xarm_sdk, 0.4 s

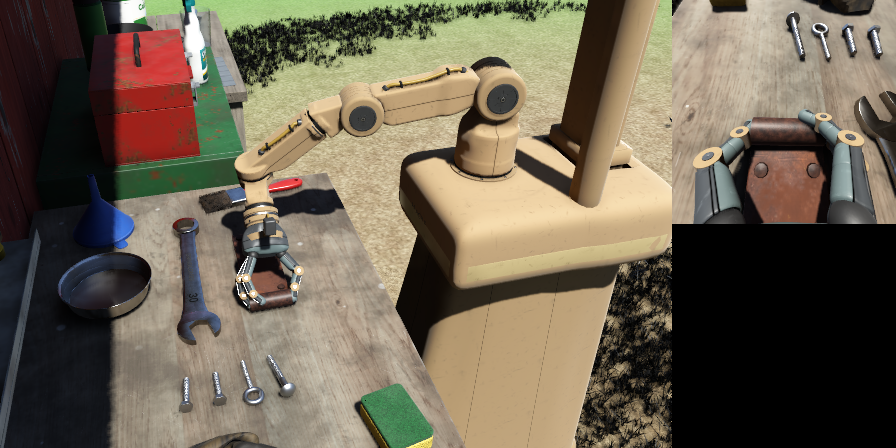R 475 113 900, 3 77 -63, 99 4 9, 47, tips 0 -33 121, 10 21 122, -10 37 122. Camera 585 923 1612, -21 -79 -57, -97 26 0
arm.set_servo_cartesian([474.8, 113.5, 900.4, 171.5, -50.2, 98.8])
arm.set_gripper_position(380)
arm.move_thumb(0.0, -32.9, 121.3)
arm.move_index(9.7, 20.9, 122.0)
arm.move_middle(-9.7, 36.8, 122.1)

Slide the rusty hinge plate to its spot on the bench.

arm.set_servo_cartesian([473.2, 114.9, 898.2, 172.0, -48.9, 98.3])
arm.set_gripper_position(516)
arm.move_thumb(0.0, -42.9, 122.3)
arm.move_index(9.7, 38.4, 122.9)
arm.move_middle(-9.7, 46.1, 123.3)
